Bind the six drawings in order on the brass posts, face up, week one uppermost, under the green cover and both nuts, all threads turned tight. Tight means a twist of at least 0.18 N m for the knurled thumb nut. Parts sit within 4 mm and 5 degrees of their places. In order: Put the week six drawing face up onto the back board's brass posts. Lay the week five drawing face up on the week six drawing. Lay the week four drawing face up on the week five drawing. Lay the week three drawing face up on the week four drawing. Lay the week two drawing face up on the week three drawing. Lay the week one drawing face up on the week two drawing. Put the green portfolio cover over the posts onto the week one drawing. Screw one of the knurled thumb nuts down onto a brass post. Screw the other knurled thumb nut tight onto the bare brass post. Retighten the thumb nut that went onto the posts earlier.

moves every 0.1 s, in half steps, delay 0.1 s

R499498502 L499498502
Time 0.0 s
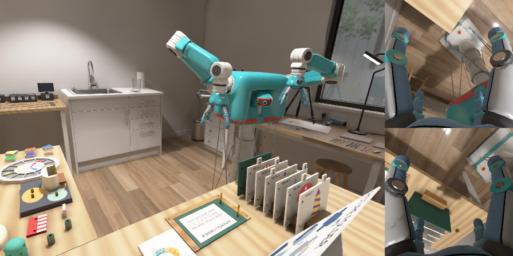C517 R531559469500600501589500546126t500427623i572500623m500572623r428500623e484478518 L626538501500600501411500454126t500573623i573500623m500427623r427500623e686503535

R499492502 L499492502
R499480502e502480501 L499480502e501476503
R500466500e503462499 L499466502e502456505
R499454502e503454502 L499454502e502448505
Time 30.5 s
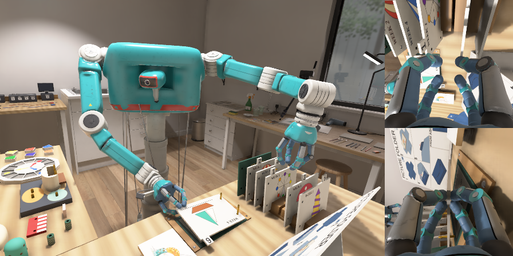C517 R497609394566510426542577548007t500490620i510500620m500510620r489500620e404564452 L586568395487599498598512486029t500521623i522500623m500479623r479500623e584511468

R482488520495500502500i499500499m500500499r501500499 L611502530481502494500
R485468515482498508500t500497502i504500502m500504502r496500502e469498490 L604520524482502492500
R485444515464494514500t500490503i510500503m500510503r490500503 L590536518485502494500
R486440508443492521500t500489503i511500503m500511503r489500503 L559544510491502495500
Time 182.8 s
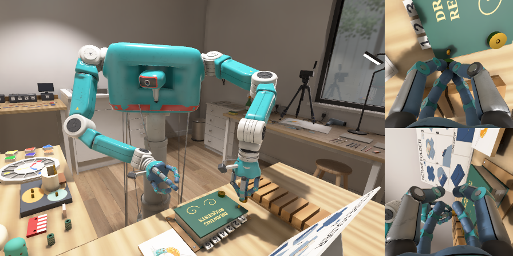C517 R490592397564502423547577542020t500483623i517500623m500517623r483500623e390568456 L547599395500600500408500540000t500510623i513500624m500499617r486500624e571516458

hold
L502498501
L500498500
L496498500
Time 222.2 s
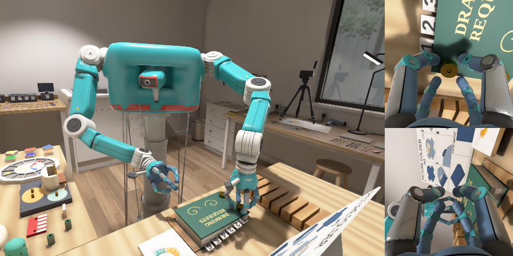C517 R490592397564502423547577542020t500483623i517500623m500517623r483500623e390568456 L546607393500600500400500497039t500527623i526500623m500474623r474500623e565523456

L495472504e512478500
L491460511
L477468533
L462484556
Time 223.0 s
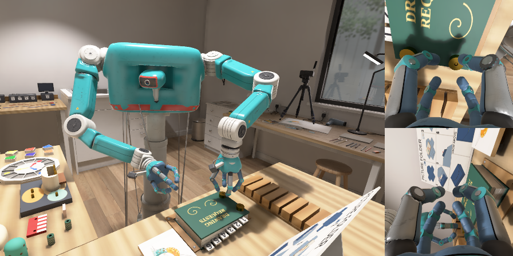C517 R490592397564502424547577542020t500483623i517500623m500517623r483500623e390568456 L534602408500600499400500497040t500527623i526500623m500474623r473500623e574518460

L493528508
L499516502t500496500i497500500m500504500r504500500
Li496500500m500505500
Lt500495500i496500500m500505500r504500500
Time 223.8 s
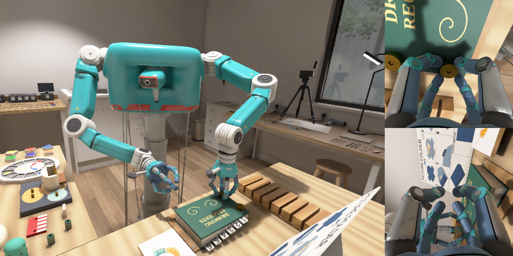C517 R490592397564502423547577542020t500483623i517500623m500517623r483500623e390568456 L534607409500600500400500497025t500519623i520500623m500481623r480500623e573520460

Lt500501500i495500500m500506500r505500500
Lm500501499r505500500
Lt500498499i499500499m500503498r501500499
Lt500488496i488500494m500514493r513500494
Lt500480491i477500486m500526485r524500485
Lt500477487i470500480m500532478r531500479
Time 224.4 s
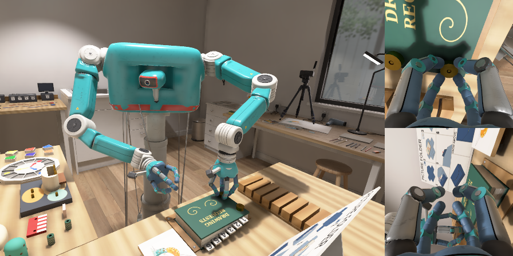C517 R490592397564502423547577542020t500483623i517500623m500517623r483500623e390568456 L534607409500600500400500497021t500517623i517500623m500483623r483500623e573520460

Lt500478486
Lr529500480
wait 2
L499496502498512499500
L499496502500524500500
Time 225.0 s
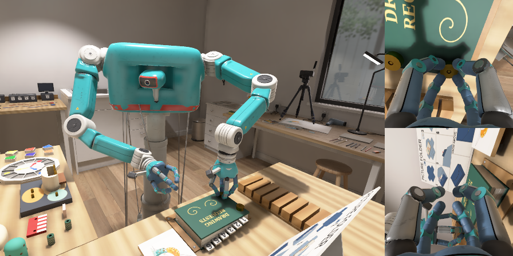C517 R490592397564502424547577542020t500483623i517500623m500517623r483500623e390568456 L534607409500600500400500500019t500516623i516500622m500484623r484500622e573520460

L501496503500528500500
L499496502500526500500
L499496502500516500500
hold
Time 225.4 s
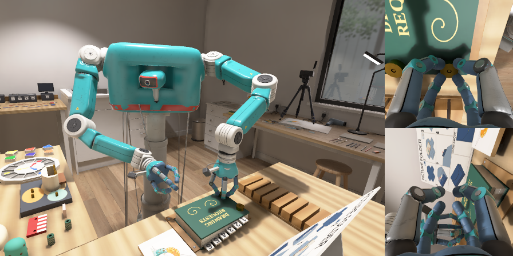C517 R490592397564502424547577542020t500483623i517500623m500517623r483500623e390568456 L534607409500600500401500516019t500517623i517500622m500485623r484500622e573519460

hold
L499496502500502500500
L499496502500504500500
L499496502500514500500
L499496502500526500500
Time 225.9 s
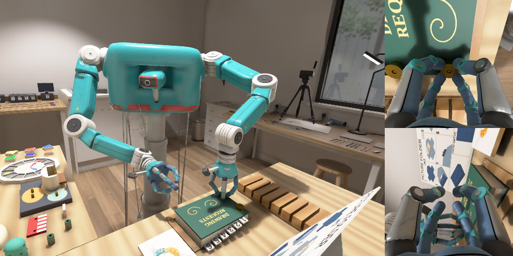C517 R490592397564502423547577542020t500483623i517500623m500517623r483500623e390568456 L534607409500600500401500517019t500517623i517500622m500485623r484500622e573519460

L501496503500530500500t500477486i472500481r528500481
L502496501500528500500
L502496501500518500500
hold
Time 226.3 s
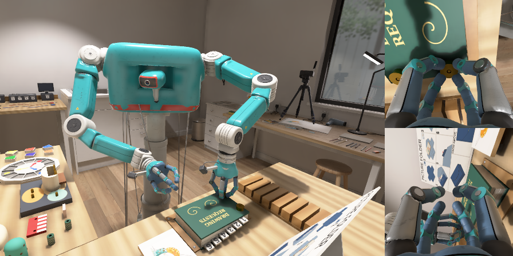C517 R490592397564502423547577542020t500483623i517500623m500517623r483500623e390568456 L534607409500600500407500537019t500517623i516500622m500485623r484500622e573519460

hold
Rt500496500i504500500m500504500r496500500 Lt500482490i478500487m500524485r522500487
Rt500487500i513500500m500513500r487500500 Lt500494497i492500496m500509496r508500496
Rt500481500i520500500m500519500r480500500 Lt500501500i501500500m500499500r499500500
Lt500502500i502500500m500498500r498500500
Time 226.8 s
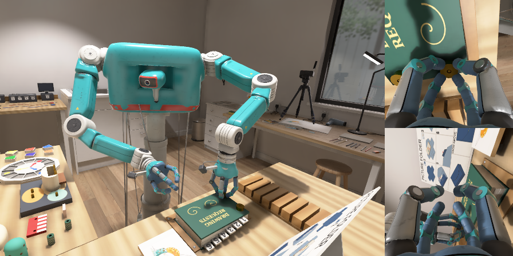C517 R490592397564502423547577542033t500476623i523500623m500523623r477500623e390568456 L534607409500600500407500538020t500518623i517500622m500484623r483500622e573519460

Ri511500500m500511500 L499498502t500503500i503500500m500497500r497500500
Lt500503500i504500500m500496500r496500500
Lt500509499i510500500m500489500r490500500
Lt500508500i508500500
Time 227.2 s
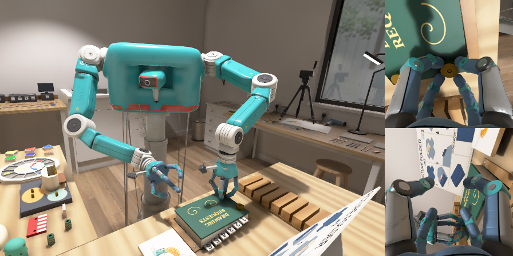C517 R490592397564502423547577542059t500464623i536500623m500536623r464500623e390568456 L534607409500600500408500538026t500521623i520500623m500482623r481500623e573519460

hold
hold
hold
L499496502
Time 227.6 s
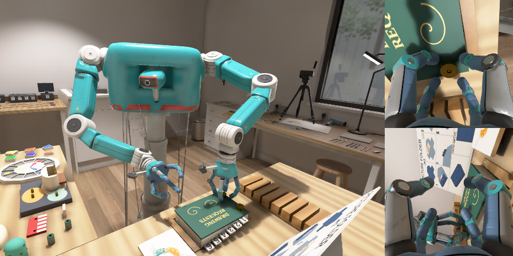C517 R490592397564502424547577542060t500464623i537500623m500537623r463500623e390568456 L534607409500600500408500539043t500529623i528500623m500472623r472500623e573519460

L499492502t500504500i505500500m500495500r495500500
L499482502t500513500i514500500m500487500r487500500
L500472504t500515500i516500500m500485500r485500500
L500456516m500488500
L501444531i507500500r493500500e528458511
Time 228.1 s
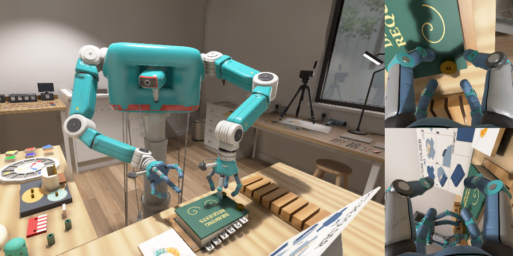C517 R490592397564502424547577542060t500464623i537500623m500537623r463500623e390568456 L534604410500600500408500539063t500539623i537500623m500463623r463500623e574517460

L503436548
L505434560
L504438562
L503448557501500498500
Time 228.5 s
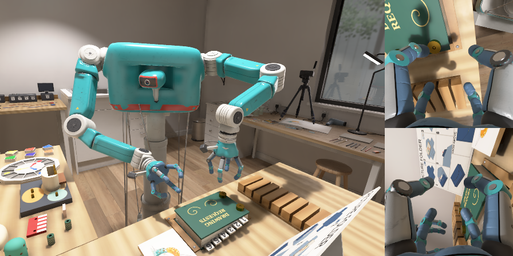C517 R490592397564502424547577542060t500464623i537500623m500537623r463500623e390568456 L534589421500600499408500539074t500544623i544500623m500456623r456500623e584506467

L502462542
L501474528500500500500
L501488514
hold
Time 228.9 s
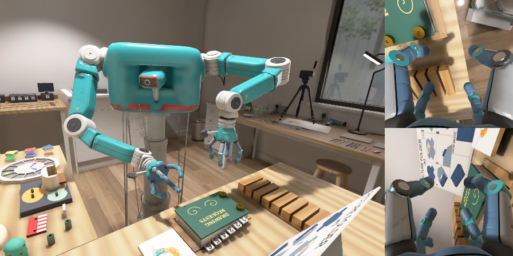C517 R490592397564502424547577542060t500464623i537500623m500537623r463500623e390568456 L535582429500600499408500539075t500544623i544500623m500456623r456500623e587502470

hold
hold
hold
hold
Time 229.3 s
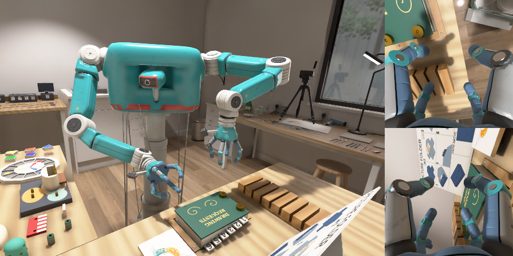C517 R490592397564502424547577542060t500464623i537500623m500537623r463500623e390568457 L535582429500600500408500539075t500544623i544500623m500456623r456500623e588502470

hold
hold
hold
hold
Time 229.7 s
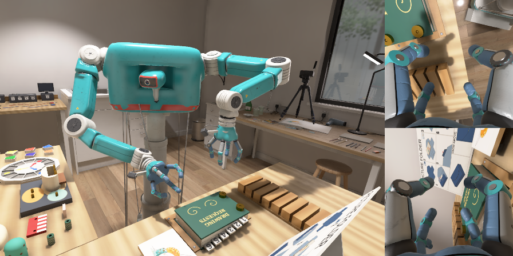C517 R490592397564502423547577542060t500464623i537500623m500537623r463500623e390568457 L535582429500600500408500539075t500544623i544500623m500456623r456500623e588502470

done
